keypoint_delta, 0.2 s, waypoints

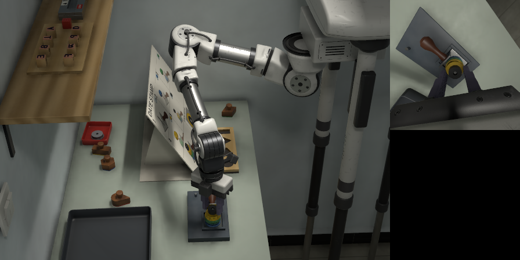R 15 1271 1316, 1 100 -2, 83 -2 -55, 37. Base. Camera 1351, -2 60 80, 100 3 0

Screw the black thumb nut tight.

R500500499491500477509501526 B500500500
